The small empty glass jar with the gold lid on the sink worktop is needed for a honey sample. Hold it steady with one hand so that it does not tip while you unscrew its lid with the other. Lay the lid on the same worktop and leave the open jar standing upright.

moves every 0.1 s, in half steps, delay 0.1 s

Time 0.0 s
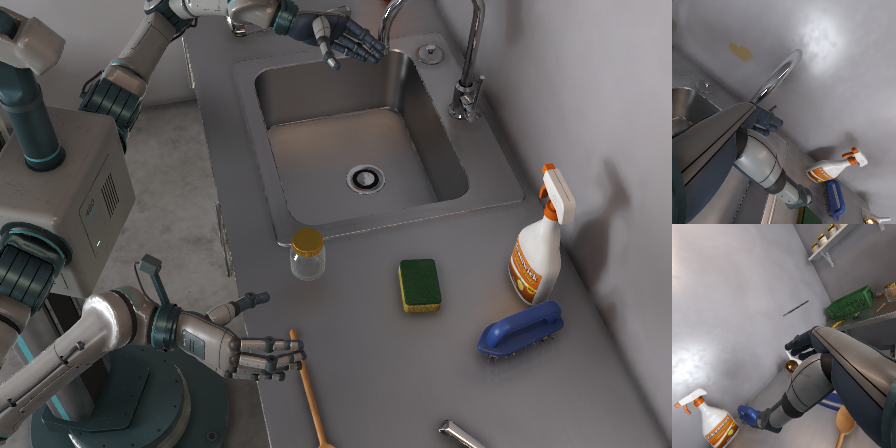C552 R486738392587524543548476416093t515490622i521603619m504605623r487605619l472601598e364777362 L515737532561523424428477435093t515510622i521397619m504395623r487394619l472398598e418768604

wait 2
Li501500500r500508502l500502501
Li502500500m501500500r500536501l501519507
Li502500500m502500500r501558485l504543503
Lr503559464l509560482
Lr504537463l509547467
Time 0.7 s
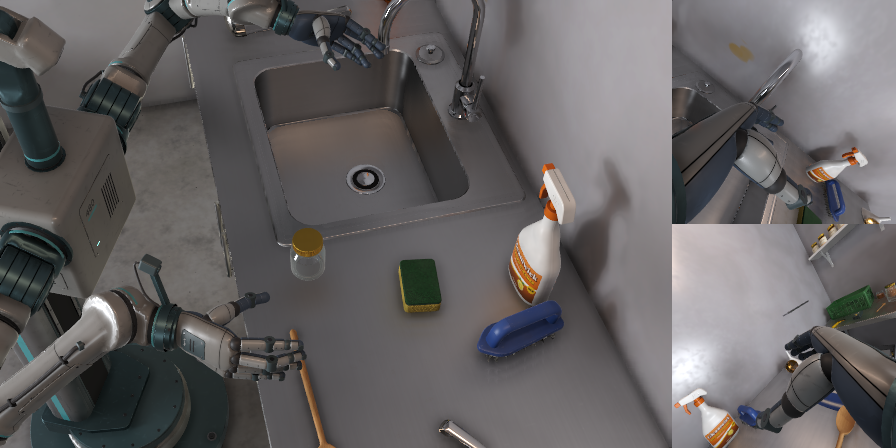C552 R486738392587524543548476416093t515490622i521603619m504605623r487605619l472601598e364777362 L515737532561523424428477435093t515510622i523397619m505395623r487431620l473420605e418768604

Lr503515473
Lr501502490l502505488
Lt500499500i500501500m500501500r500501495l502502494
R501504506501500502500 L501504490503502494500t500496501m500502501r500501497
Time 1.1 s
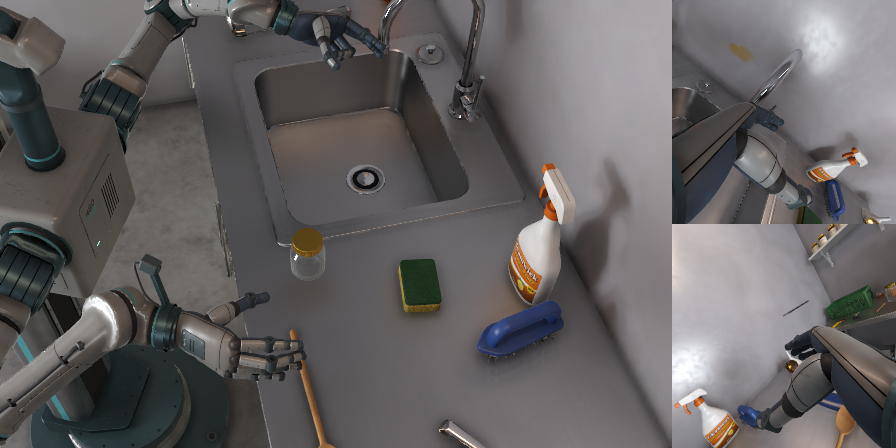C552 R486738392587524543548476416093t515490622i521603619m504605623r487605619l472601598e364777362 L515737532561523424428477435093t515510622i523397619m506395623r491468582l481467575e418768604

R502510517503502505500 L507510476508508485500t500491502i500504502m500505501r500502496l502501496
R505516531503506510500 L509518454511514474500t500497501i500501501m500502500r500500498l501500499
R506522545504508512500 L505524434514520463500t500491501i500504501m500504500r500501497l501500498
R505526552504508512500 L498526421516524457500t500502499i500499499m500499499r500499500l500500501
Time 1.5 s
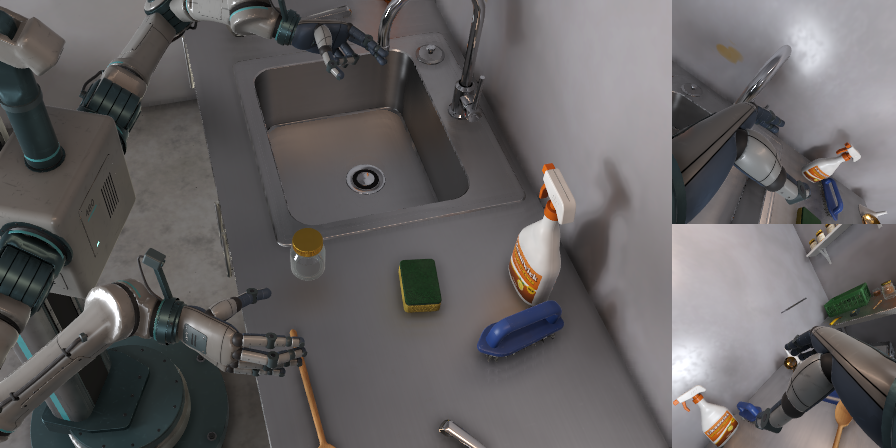C552 R486739395587525542547478415093t515490622i521603619m504605623r487605619l472602598e366774362 L516738528560521422424485437091t515504623i523399620m506398624r491469578l482468570e418769604

R504526553504508512500 L493524420515526456500t500492500i500503501m500504500r500501498l501500499
R504526553504510512500 L490526419515528456500t500502499i500501501m500502500r500500501l500499501
R502526554504510512500 L490526423518530458500t500504499i500504502m501500500l500499501
R502528554504510512500 L490524431521532464500t500502499m501502500
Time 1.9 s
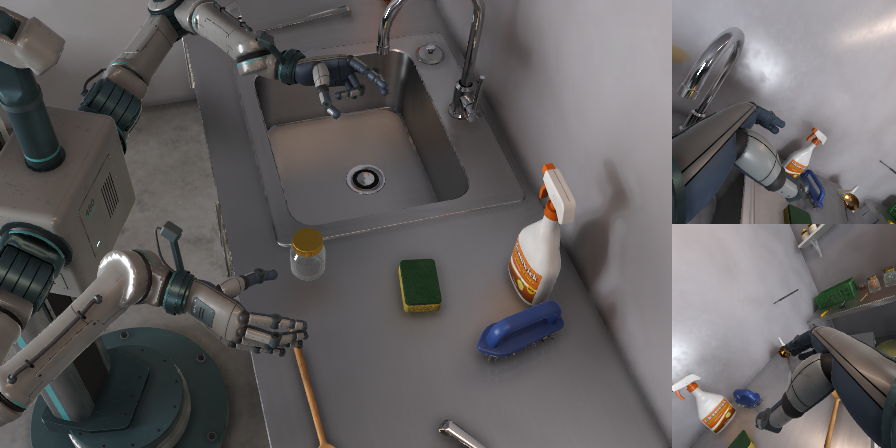C552 R487746407587533536543486411093t515490622i521603619m504605623r487605619l472602598e371765362 L515744509549512413414522455083t515499623i523402621m506402623r491469577l482468569e420770604

R502528554504510512500 L488524436526534468500t500495500i500501500m500503500r500500499l501500500
R500528550503510510500 L487524443529534470500t500497500i500502501m500504500r500500499l501500501
R500530550502510508500 L488522449533532473500t500494500i500505501m500503500l501500500
R498532551502512508500 L487520455534534475500t500486500i500509502m500507500r500501496l501501497
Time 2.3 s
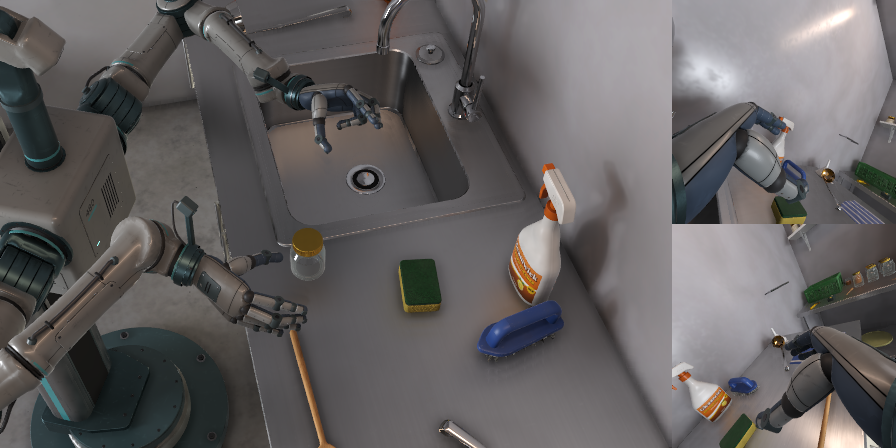C552 R487752418587539531536492407093t515490622i521603619m504605623r487605619l472602598e379754365 L511749494530520407415550483080t515499623i523404621m506404623r491469578l482468570e425768601

R495532550502512508500t500501500i500499500m500499500r500499500l500499500 L486518458534534475500t500497500i500502501m500502500r500500499l500500501
R493532549501510506500t500504501i500498501 L485514460532534476500t500491500i500506501m500507500r500501497l501500498
R493532549501510506500t500509501i500496501m500498500r500497500l500498501 L484510461533536477500t500505499i501500500m500500499r500499502l500499502
R492534548503510505500t500503500i500499500m500499500 L482508462534538479500t500502499i500501500m500501499r500500501
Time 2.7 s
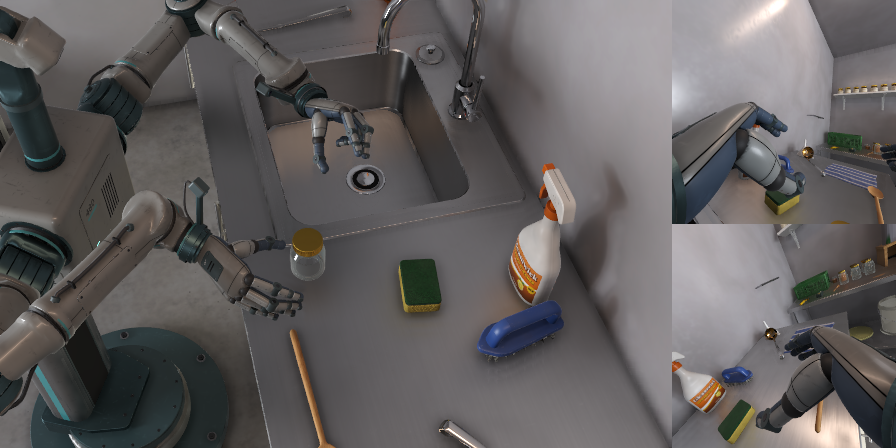C552 R486759429587543524528495404093t515492622i521602619m504604623r487605620l472601599e388742372 L508754484512540409427565519066t515491623i523411623m506409623r492469577l482468569e431764598

R491534546503510505500t500509501i500496501m500497500r500497500l500498502 L479506461535538481500t500505500i500498500m500501500
R489534547502508504500t500499499i500499500m500496500r500498500 L479506461535536485500t500499500i500499500m500503500
R486534546503508501500t500499499m500496500r500497500 L479510461538534486500t500492500i500503501m500506500r500500497l501500499
R485536544503508501500t500498499i500499501m500497500l500498501 L482514462541530487500t500499500i500501500m500501500r499500500l500500501
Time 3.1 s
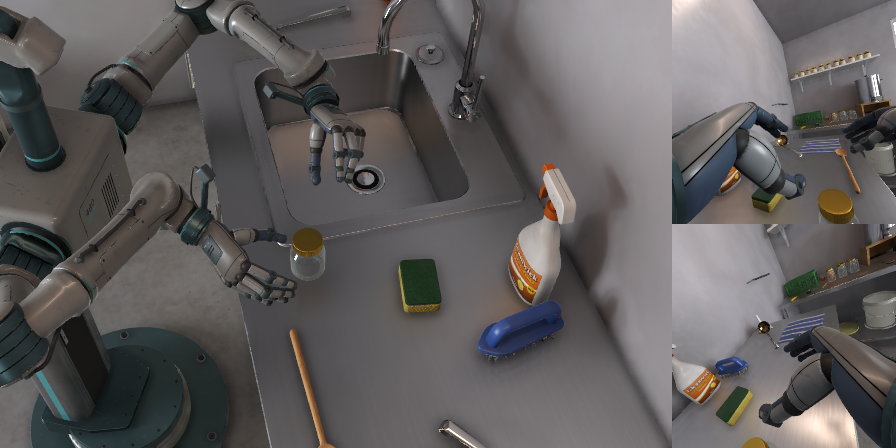C552 R484767439587545518521497402086t515499623i521599620m504601623r488601620l472599600e398732382 L503757476495562422446564554068t515494622i524411623m506412623r492469578l482468570e438756591

R483536544503506501500 L483516464545528487500m500499500
R482536542502506499500 L482516467546524489500r500500501
R482536542503506496500e543488550 L483518468548522488500
R482538542503504496500 L483520468549520485500m500499500
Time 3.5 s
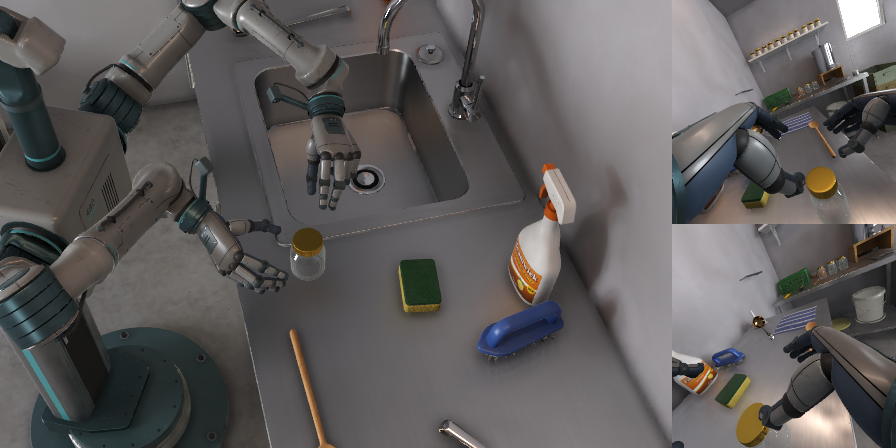C552 R481774448589545513515499401086t515497622i521598621m504599623r488599620l472597601e407727393 L499761470488585448466546582065t515492622i524412623m506413623r491469578l481468570e443744579

R481542540502504495500 L483520468548520483500
R482540535502504492500 L482516471543518483500
R486536528501502490500 L484514479538514486500
R491530521502500492500 L489510483530510488500
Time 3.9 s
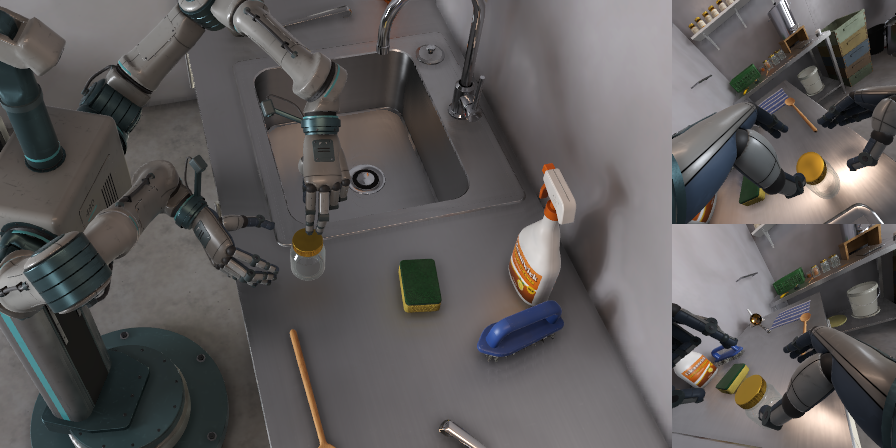C552 R477783457591540511512500401086t515497622i521598621m504599623r488599620l472596601e416725406 L495766464494598482484517597066t515493622i524412623m506412623r491469578l481468570e445733564

R494524515502500492500 L492506489522510490500
R498514508 L496504493512506493500
L498502496
L499500498500500500500
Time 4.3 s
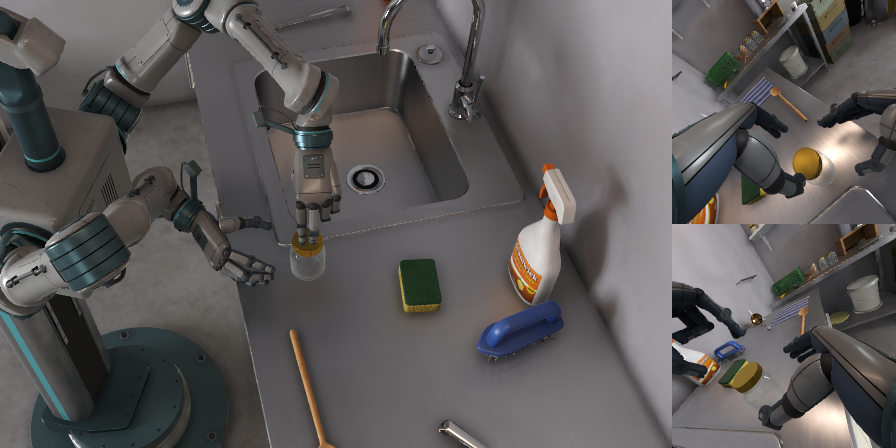C552 R475788460593534511511500401086t515497622i521598621m504599623r488599620l472596601e420725413 L494767462500600500491500600066t515493622i524412623m506412623r491469578l481468570e445728556

R500500500
L500500500
R507504501
R517508502 L501502502
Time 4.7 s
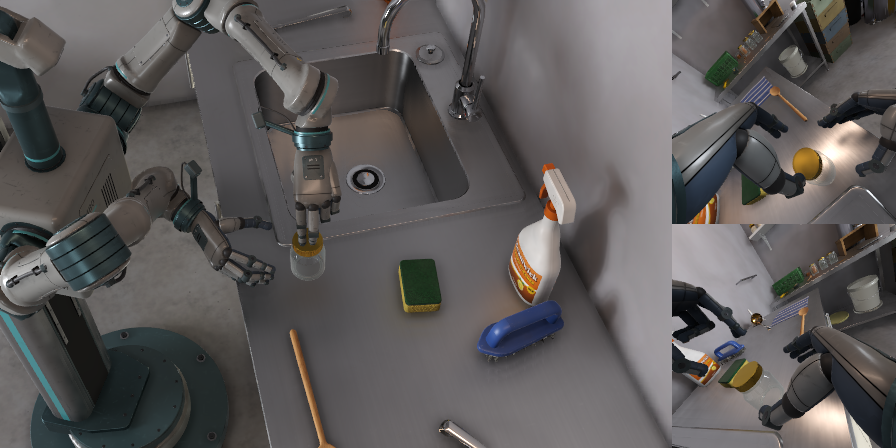C552 R476788460593535511511500401086t515497622i521598621m504599623r488599620l472596601e420725413 L494767462500600500491500600066t515493622i524412623m506412623r491469578l481468570e445728556

R530512504 L501506502
R540514506t500501500i500499500m500499500l500501500 L501508502500502500500
R547516507t500503500i500498500r500497500l500499501 L501510502
R547518507t500510501i500496501m500497500r500495500l500497502 L501512502500502500500
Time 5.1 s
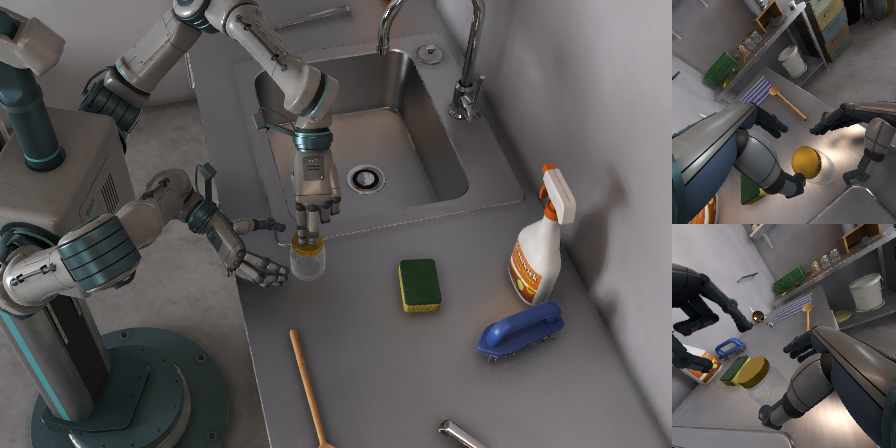C552 R483791461593535511511500401085t515498622i521597621m504598623r488599620l472597601e423727414 L494769462500600500491500600066t515493622i524412623m506412623r491469578l481468570e445729556

R542516507t500503500m500495500 L501514502500502500500
R536512503t500499500i500495501m500499500r500499500l500499500 L501514502500502500500
R527508504t500501499i500498500m500495500r500496500l501496502 L499514503500502500500
R517506502i500495501m500495500r500496500 L499514503500504500500
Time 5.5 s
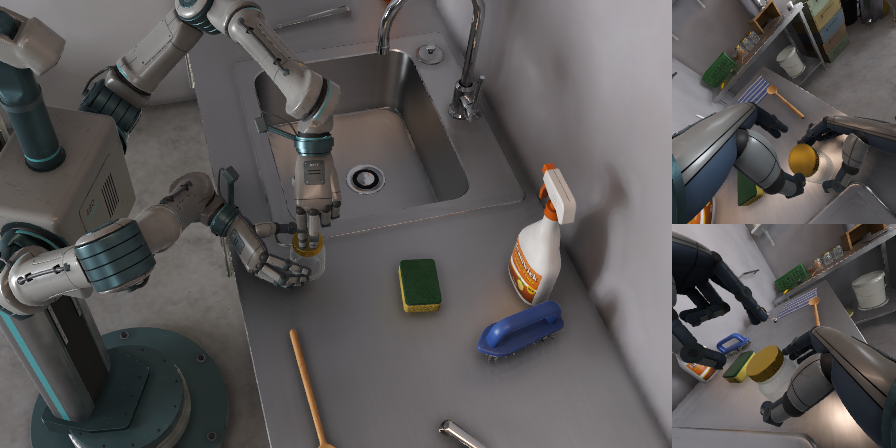C552 R492794462593535511511500401076t515502622i521592622m504595623r488594620l472594602e427731416 L494772463500600500493500600066t515493622i524412623m506412623r491469578l481468570e445730557

R507504501t500503500i500490501m500495500r500496500l500496502 L501514502
Rt500503500m500495500r500496500l500496501 L501514502500502500500
R500500500t500503500i500495500m500495500r500496500l500496501 L501514502500502500500
Rt500503500i500503500m500495500r500496500 L500514500500504500500
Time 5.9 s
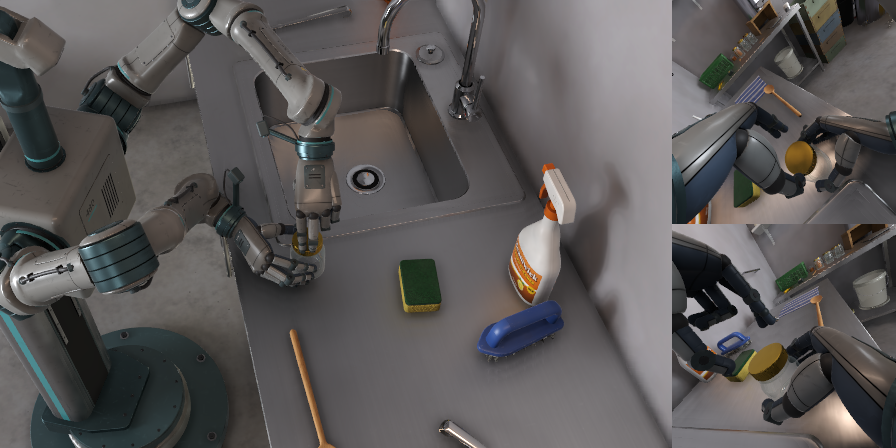C552 R493795462593535511511500401065t515506622i521583623m504588623r488589620l472588605e429733416 L494775463500600500495500600066t515493622i524412623m506412623r491469578l481468570e446731557

Rt500503500m500495500r500496500l500501500 L500512500
Rt500504500m500495500r500496500 L500510500500502500500
Rt500501500i500502500m500495500r500496500l500501500 L500506500
R500502500t500507500i500498501m500498500r500496500l500494502 L500504500
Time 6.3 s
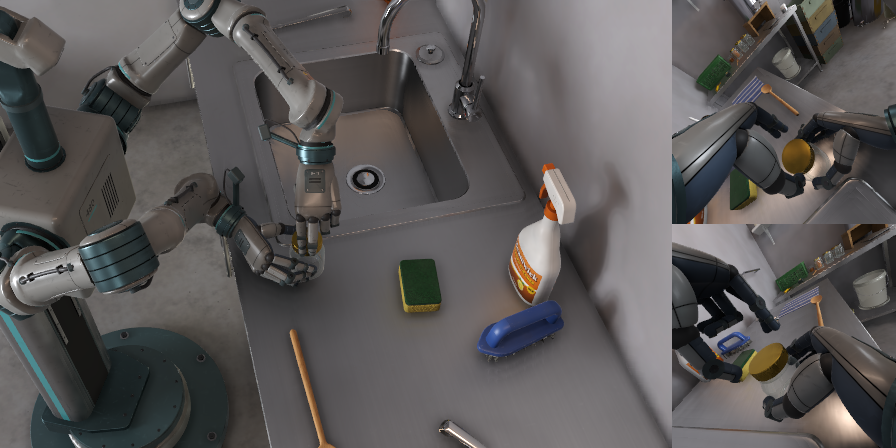C552 R493794463593535511511500401062t515508622i521587623m504583623r488584620l472588605e429733416 L494777463500600500497500600066t515493622i524412623m506412623r491469578l481468570e447732558

Rt501520497i500491500m500495499
R502502499t502532493i499484500m500492498r500496500 L500502500501502502500
Rt502532493i499486500m500491498
Rt501533492i499485499m500488498r500495499l500498500 L502500499500500500500
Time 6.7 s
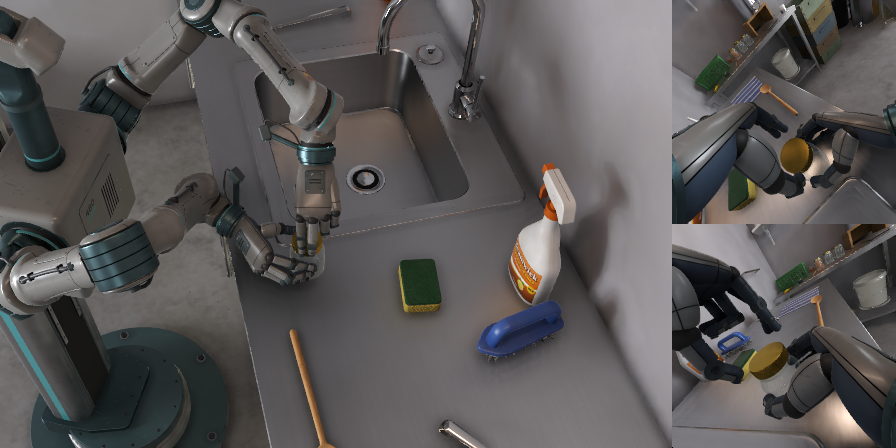C552 R493795463593534511512500401057t516511622i521583623m504583623r488583620l472582606e429733416 L494778463499600500498500600066t515493622i524412623m506412623r491469578l481468570e447732557

R499502498t500532492
L500500500
Rr500495500 L500506500500502500500
L502516499499506498500t500498500i500499500m500501500
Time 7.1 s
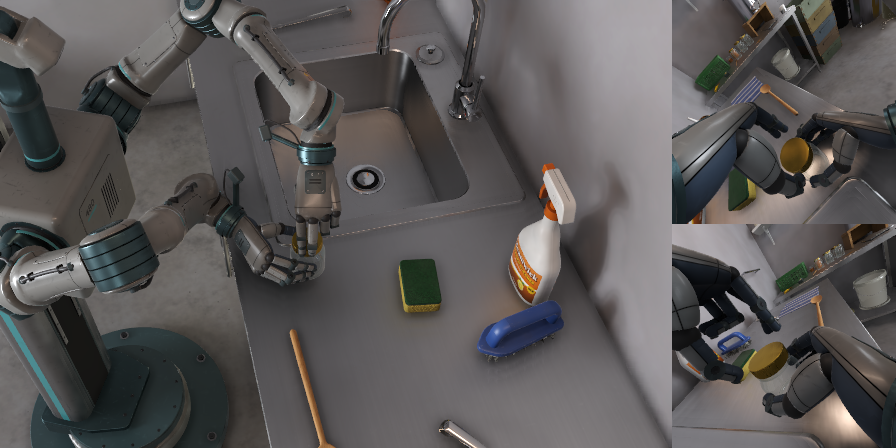C552 R493795463593534511512500401056t517511623i521583623m504583623r487582619l472580606e429733416 L494778463500600500498500600066t515493622i524412623m506412623r491469578l481468570e447732557

R502504499 L502524499t500496500r500500499
R502506499 L502526499500502500500t500491499i500502500m500504500r500500497l501500498
Rt498532491i500485500 L500522500t500497500i500503500r500500499l501500500
R499506498500500500500 L500518500t500499500i500504500m500504500
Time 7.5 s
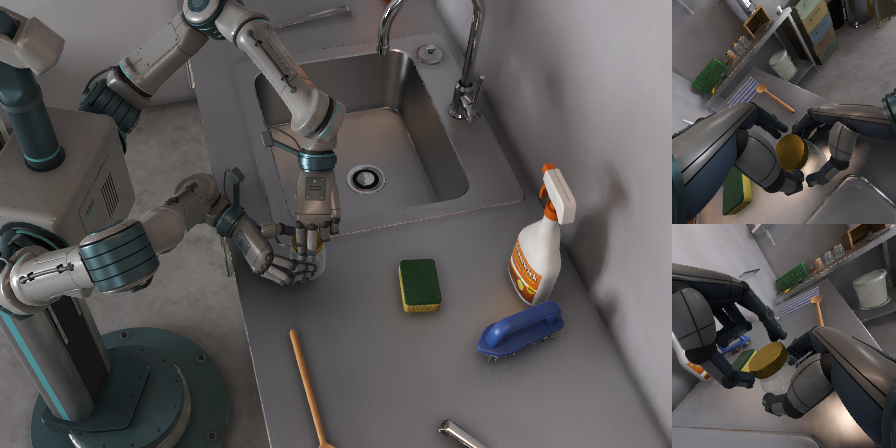C552 R493795463593534511511500401056t517512623i521583623m504583623r487582619l472580606e429733416 L494782463500600500500500600058t515487622i524413623m506414623r491469577l482468569e449734558

L503510501i500504500m500505500r500500501
Lt500499500i500505500m500505500
Lt500498500i500505500m500505500
Lt500497500i500504500m500500501
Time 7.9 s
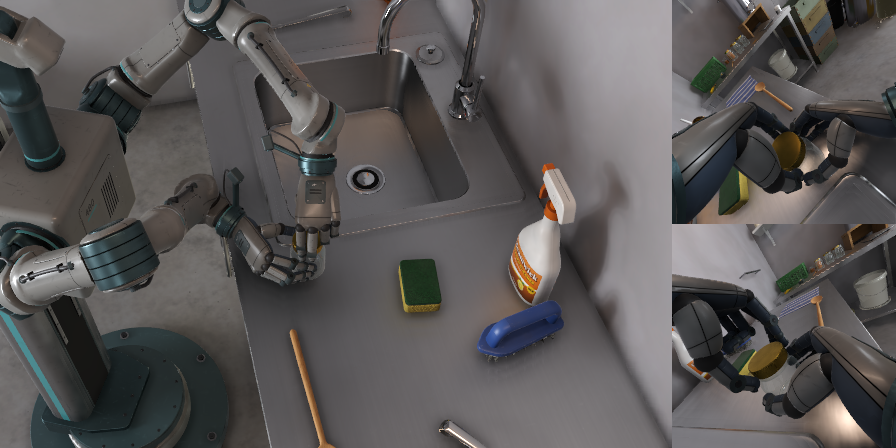C552 R493795463593534511512500401056t517511623i521583623m504583623r487583619l472580606e429733417 L494784463500600500500500600053t515487622i524418623m506419623r491469578l482468570e449734558

Rt497532491r501494500 Lt500497500i500505500m500499500
Lt500497500i500499500
Lt500494499i500504500m500506499r500500499
Lt501482496i499510500m500512498r500501496l501500497
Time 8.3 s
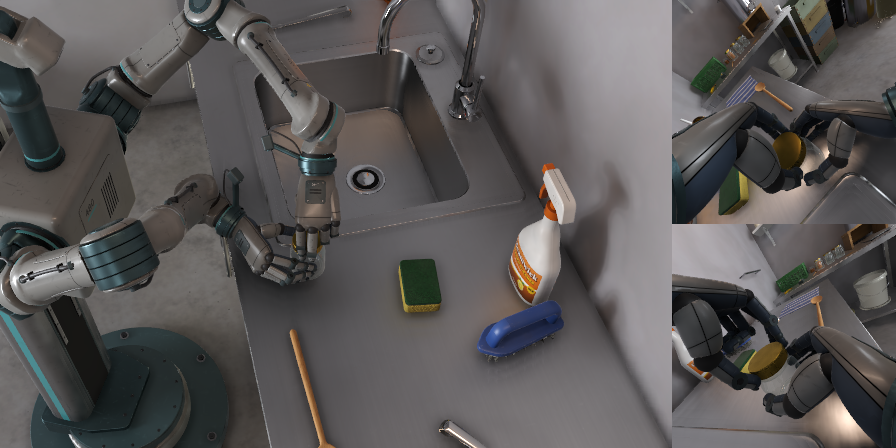C552 R493795463593534511512500401056t516511623i521583623m504583623r488583620l472580606e429733417 L494784463500600500500500600051t515485622i524419623m506419623r491469578l482468570e449734558

Lt502471492i498517498m499517496l501501496
Lt503470491i498517498r500501496l502501496
L502500499500492500500t503470491m500517496r500501496l502501496
L502500499500478500500i499517498r500501496l502500496e488488507
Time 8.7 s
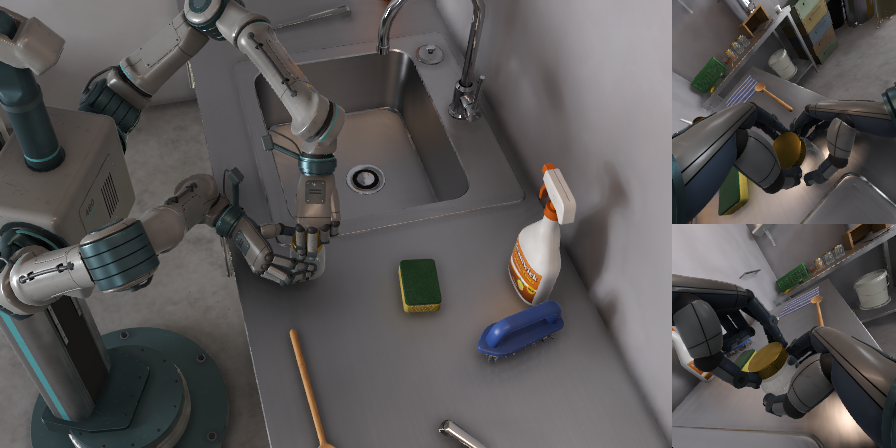C552 R493795463593534511512500401056t516511623i522583623m504583623r488583620l472580606e429733417 L494784463500600500500500600046t515483622i524422623m506422623r492470574l483469566e449734558

L502500499500464500500r500501496l501501496
L502500499500456500500m499516495r500501496l501501496
L503500501502448499500t508470490m498517495r500501496l500500497
Rt498532491r500495500 L503500501502440499500t511470491i497515498r500501496l500500498
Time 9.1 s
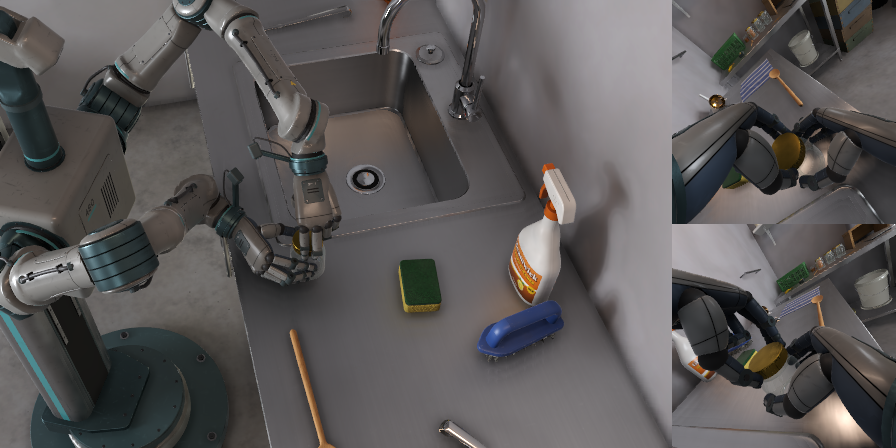C552 R493795463593534511512500401057t515512623i522583623m504583623r488583620l472580606e429733416 L494784463500600500473500596045t508483622i526423623m507422623r492471570l484470560e444729559

R499506498 L503500501502436499500t514470491r500501496l500499498
L503500501500430500500t515470491r500500496
L503500501500428500500t515469490i496515498l500499499
L501502502502426499500
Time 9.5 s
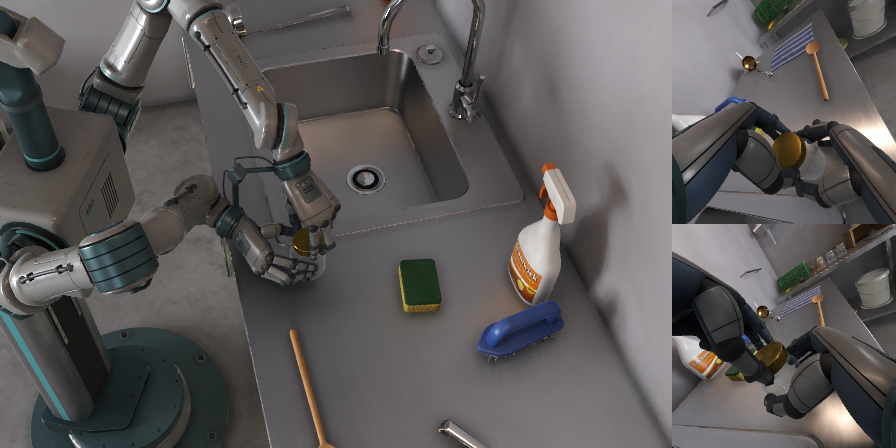C552 R493795463593534512513500401057t515512623i522584623m504584623r488584620l472580606e429733416 L494784463500600499432501573046t515483622i525422623m506423623r492472566l483469557e430716550

L500502500502426499500t505469490i497517497m500515496r500500497e421466400
L499500498502422499500e453486425
L501502497500420500500t501470490m501514496e477498437
L501502497500420500500t500481496i499511499m500508498r500500499e484504433
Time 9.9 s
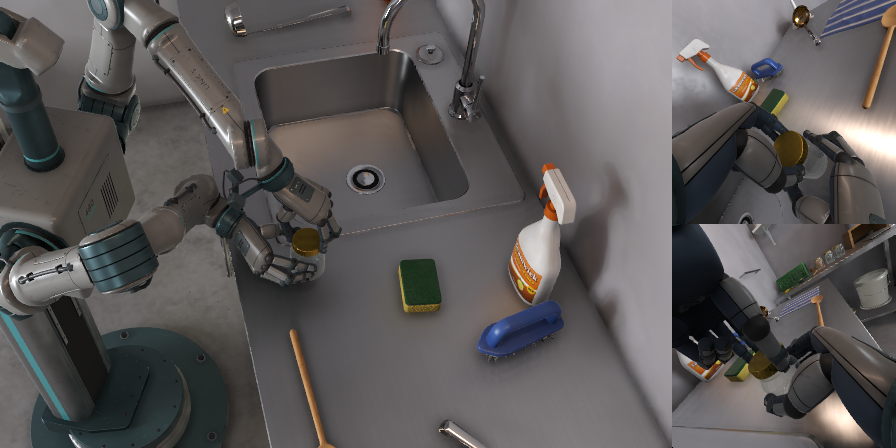C552 R493795463593534511512500401057t515512623i522584623m504584623r488584620l472580606e429733416 L494784464500600500403501525045t520483622i523421623m505424623r492472564l483469557e414708532

L501500497503424501500t500496500i500501501m500501500r500500501e491508432
L501500497503438501500t501499500i500500501m499500500e500510445
L501502497500468500500
Lt497490499i500496500m501502500r499497512l499499513
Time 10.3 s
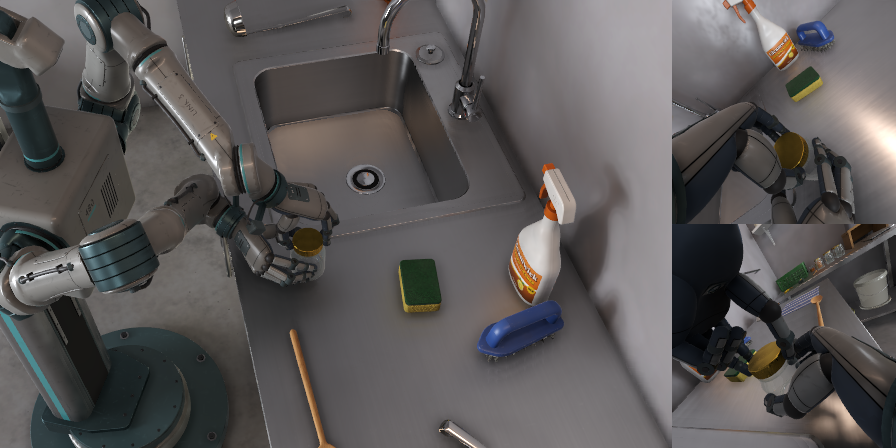C552 R493795462593534511512500401057t515512623i522584623m504584623r488584620l472580606e429733416 L494784463501600500403501476049t518487623i523421624m505424623r492472565l483469557e412709519

Lt498479496i500501499m501508498r499498509l500499511
L501502497503500501500t501469491i499509499m501514496r499499502l500500505
Lt503465489i499512499m500517495r500501496l501500496
Lt503468490i499510499
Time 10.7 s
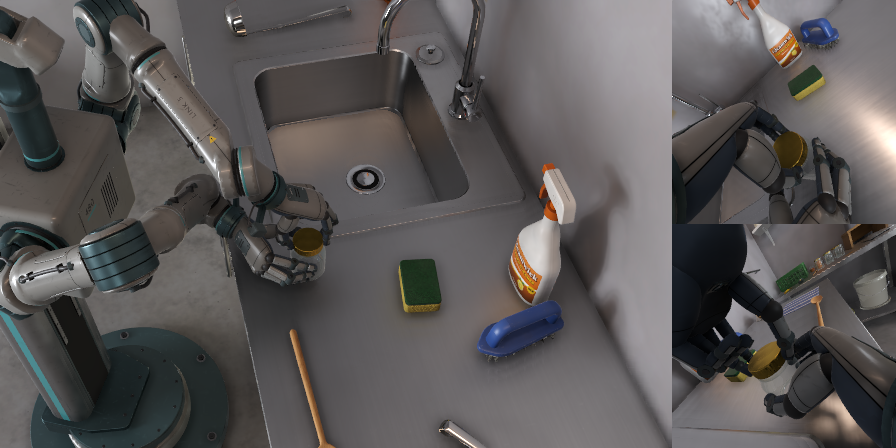C552 R493795462593534511511500401057t515512623i522584623m504584623r488584620l472580606e429733417 L494784463501600500403501474046t516483622i523421623m506424623r491470574l482469565e412709518

Lt501480496i499506500m500510498r500500499l501500499
Lt500497500i500501500m500502500r500499502l500500502e512502509
Lt500502500i500498500m500498500r500499503
L502500499499506503500t500504500i500496500m500496500l500500502e518500520
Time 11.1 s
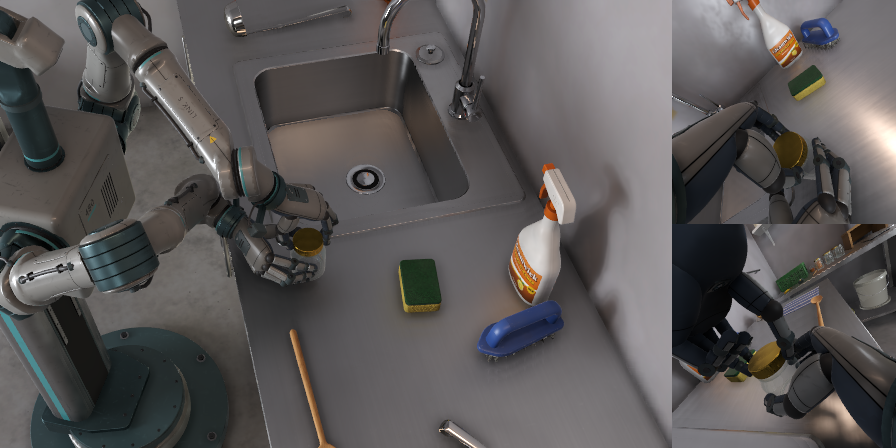C552 R493795462593534511511500401057t515512623i522584623m504584623r488584620l472580606e429733417 L494784463501600500403501474048t516485623i523421623m506423623r492470573l483469564e413709518

L502498499501524502500t500507500i500492500m500490500l500500502e532498551
L500498500500558500500t499506500i500495500r500499502l500500504e565508608
L500498500498582501500t499503500m501495500r500499503e581524636
L501500502498592501500
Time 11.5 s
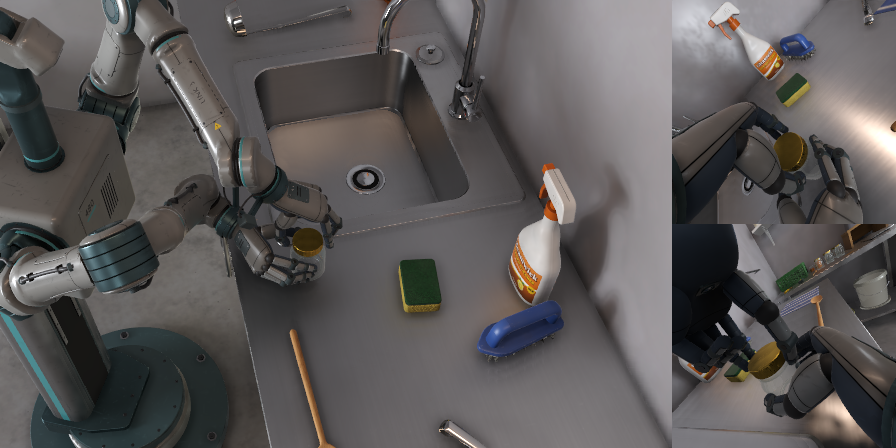C552 R493795462593534511512500401057t515512623i522583623m504584623r488584620l472580606e429733417 L494783463500600501400501495062t516491623i523414623m506415623r492469575l483469566e421710530

L500502500500592500500l500499502e576560616
L500502496500592500500r500500501l500499502
L502500499499592503500l500499502
L503500501499592503500
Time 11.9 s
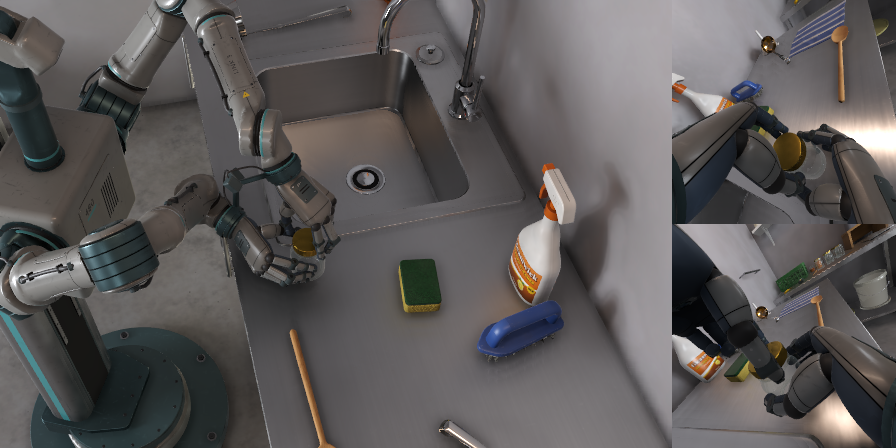C552 R493795462593534511512500401057t515512623i522584623m504584623r488584620l472580606e429733416 L494783463501600501426500567063t515492623i523414623m507413623r492469578l482468569e438722556

L503500501498592501500
L502502499498594501500
Rt500531491m501487498 L500502500498580501500t500490500i500506500m500510500
L501504497498550501500t500488500i500508500m500512500
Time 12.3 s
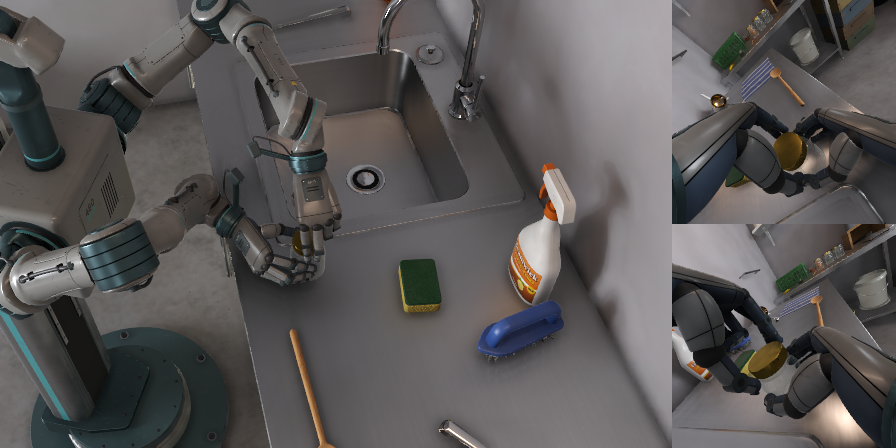C552 R493795462593534511511500401057t515512623i522584623m504584623r488584620l472580606e429732416 L494783463501600500484500599062t515491623i523414623m507414623r492469578l482468570e451740563

L501504497500522500500i500508499m500513499
L500504500501508502500t500499499i500495499m500502499
Lt500495498i500499500m500505498r500500498
Lt501483496i500507501m500512497r500501496l501501497
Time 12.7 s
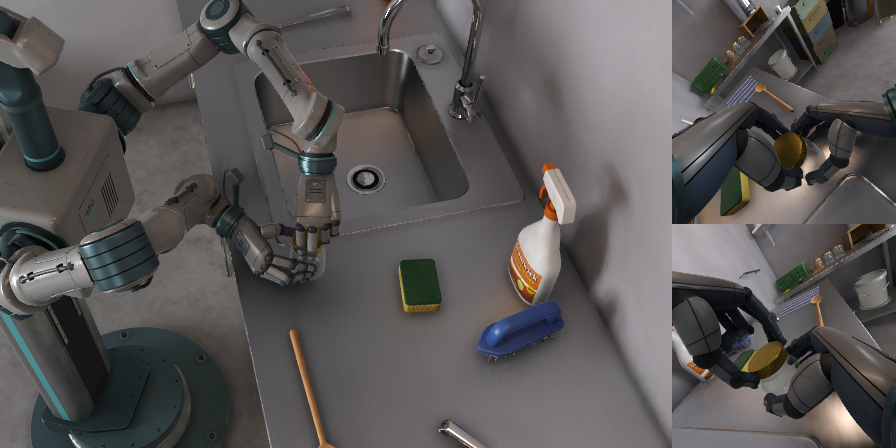C552 R493795462593534511511500401057t515512623i522584623m505584623r488584620l472580606e429732417 L494783463501600500501500600050t515484622i523417623m506421623r492469578l482468570e455744561

L500502500500498500500t502473492i499514500m499518495l501501496
L500500500500496500500r500501496l502501496
L500500500500484500500t502472492i499513499m500520495r500501496l502500496
L500500500500456500500r500501496l501500496e478474514
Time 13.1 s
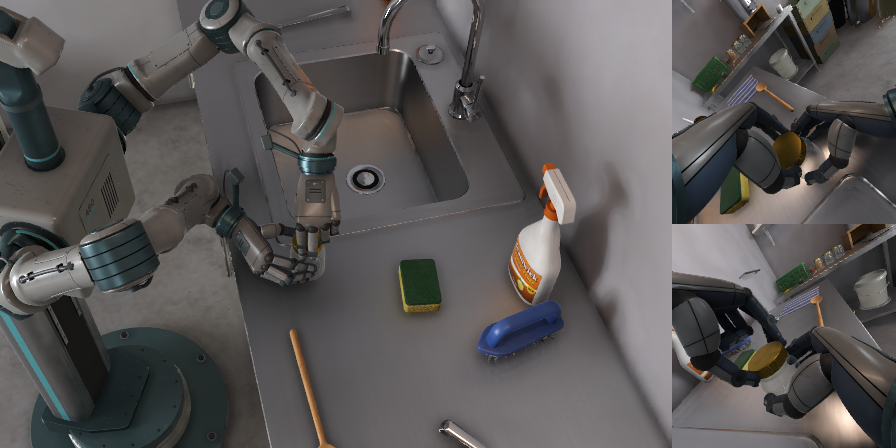C552 R493795462593534511511500401057t515512623i522584623m505584623r488584620l472580606e429732417 L494784463500600500498500600046t515482622i523420623m505422623r492470574l483469565e455744561

L500502500503428501500r500501496l501501496
L500502500502406499500r500501496l500501496
L500502500502394499500r500501496e425398466
L500502500500390500500t504472491r500501496l500500498
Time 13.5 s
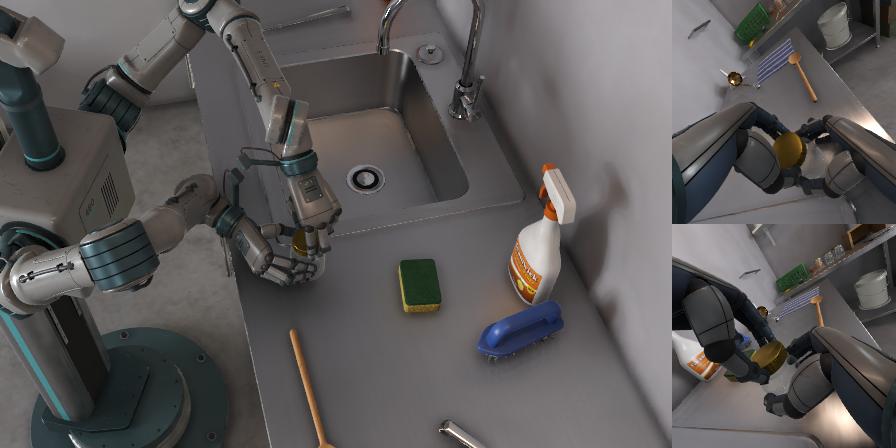C552 R493795463593534511512500401057t515512622i522584623m505584623r488584620l472580606e429732416 L494783463500600500445500583046t514483622i524421623m507422623r492471570l484470560e446733562

L503502501500388500500r500501496l500499498e408400397
L503502501502388499500e413422377
L503502501502392499500t504475493i498510499m499518495r500500497e445458386
L503502501502406499500t502481495i499507499m499514496r500500497l500500499e475486407
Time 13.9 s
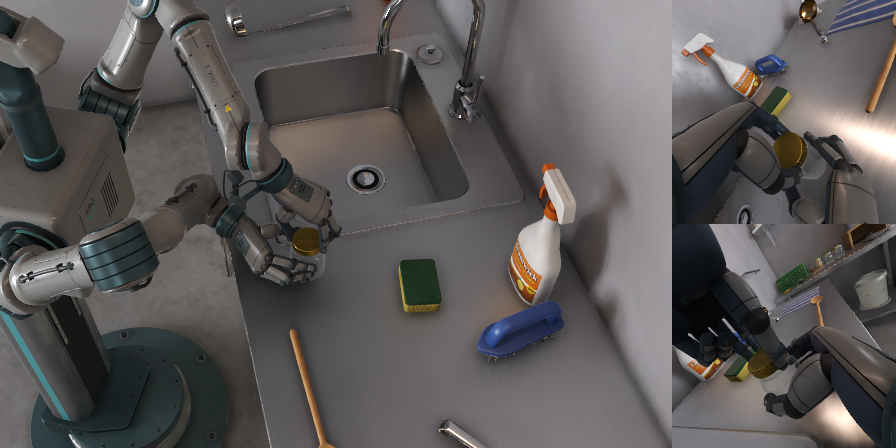C552 R493795463593534511512500401057t515512622i522584623m505584623r488584620l472580606e429733417 L494783463500600499401500516046t515483622i524421623m507422623r492472566l483469557e428713543

L503502501502430499500t501489498i499503500m500508498r500500499
L503502501502462499500t500498500i500501500m501501500r500500501l500500501
L503502501502490499500t499501500i501498500m500498500l500500501
L503500501500506500500t500502499i500497500m500496500
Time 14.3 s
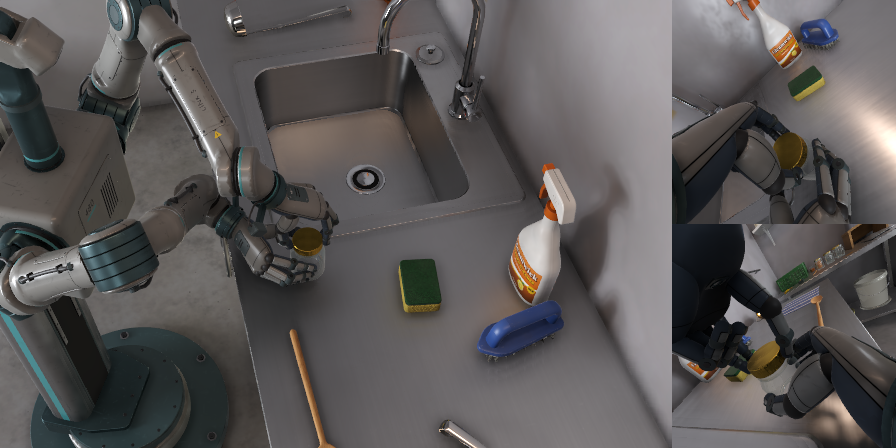C552 R493795462593534511512500401057t515512623i522584623m505584623r488584620l472580606e429733417 L494783463501600500403501474049t515485622i524421623m507422623r492472566l483469557e423711527

L503500501500524500500t500508500i500492500m500491500r500500502l500500502e516504534
L502500499501556502500i500492500r499499506
L502498499499582503500t499505500i500496500m500496500l500499508
L501498502498592501500t499500500i500501500r499498508e558544616
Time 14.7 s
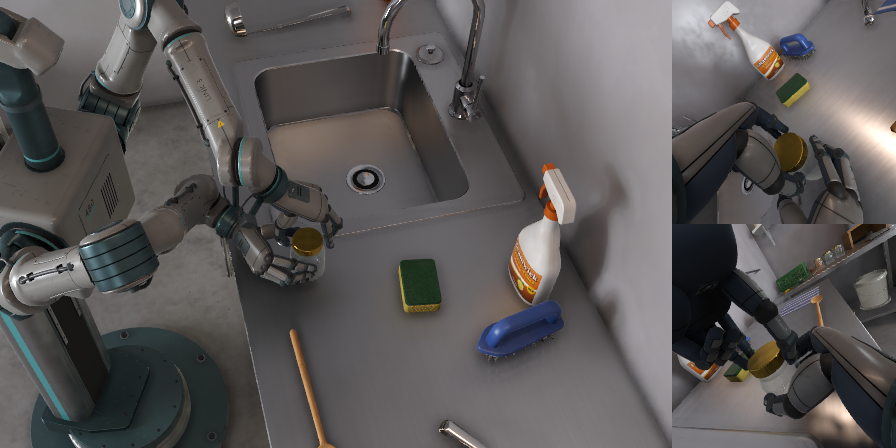C552 R493795462593534511512500401057t515512623i522584623m505584623r488584620l472580606e429733417 L494783463500600500400500495063t515492622i524413623m507414623r492472568l483469558e426712535

L500500500497594499500t500499500r500498506l499499507
L502500499498592501500i500501500r500499503l500500503e568580593
Ri498484499m499487498r501494499 L502500499500592500500t500499500r500499502l500499505
L503500501498592501500
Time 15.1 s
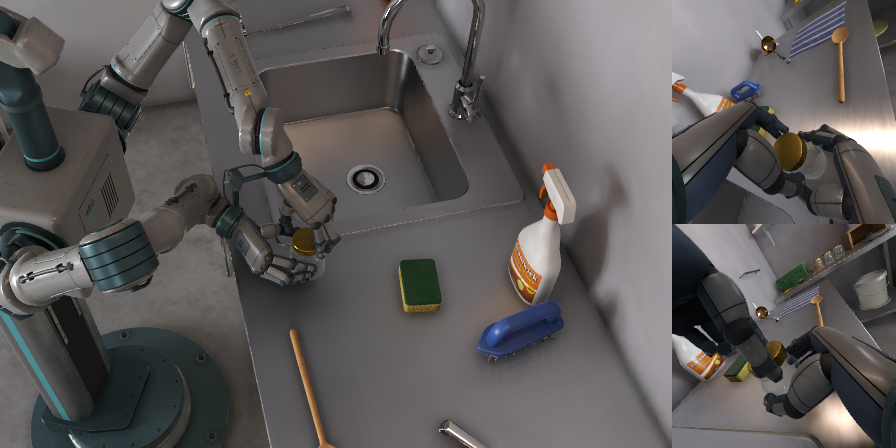C552 R493795462593534511512500401057t515512622i522584623m505584623r488584620l472580606e429733416 L494782463500600501425500566063t515492622i524414623m507413623r491470576l482469567e440724557

L503500501498592501500e559588529
L502502499498592501500
L502504499498580501500t500491500i500508500m500510500
L501504497498552501500t500488500i500510500m500512500
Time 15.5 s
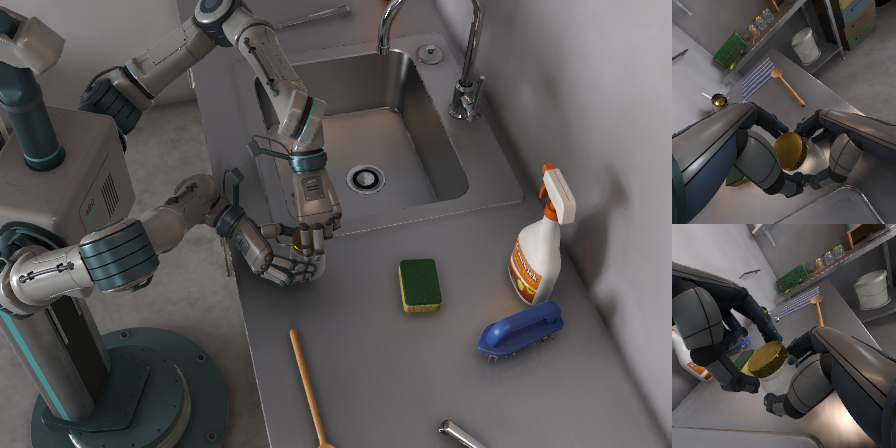C552 R493795462593534511511500401056t515512622i521583623m504584623r488584619l472580606e429732417 L494783463501600500484500599062t515491622i524414623m507414623r491469578l482468570e452742564

L499504498500522500500i500509500m500512500
L500502500500508500500t500499500i500497499m500501499
Lt501495499i499501500m500505498r500500498
Lt502483496i499508500m499512497r500501496l501501497
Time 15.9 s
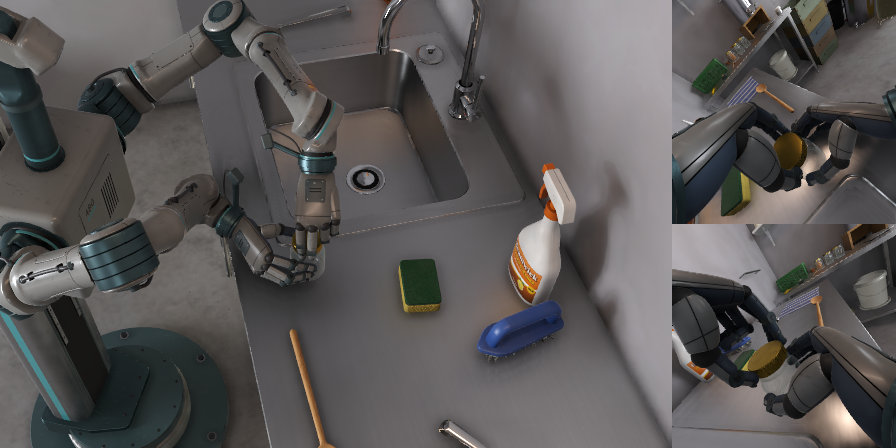C552 R493795462593534511511500401056t515512622i521583623m504584623r488584619l472580606e429732417 L494783463501600499501501600050t515485622i524419623m506421623r491469578l482468570e456747562

L500502500503498501500t502472492i499515499m499518495l501501496
L500502500503496501500r500501496l502501496
L500502500500484500500t503471492i499516498m500520495r500501496l501500496
L501502502500456500500t503471491r500501496l501500496e480478518
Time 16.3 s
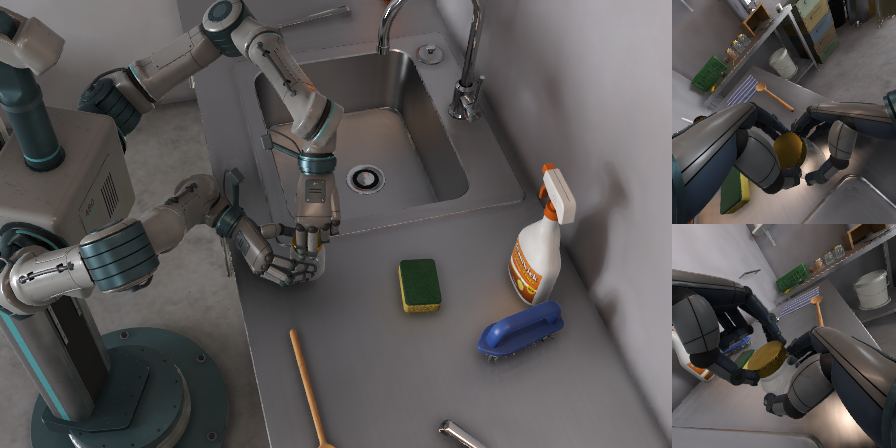C552 R493795462593534511512500401056t515512622i521583623m504584623r488584619l472580606e429732417 L494783463500600500498500600046t514483622i524421623m506422623r491470574l483469565e456746561

L501502502500428500500r500501496l501501496
L500502500502406499500r500501496l501500496
L500502500502394499500t504471491r500501496e436404473
L500502500500390500500r500501496l500500498
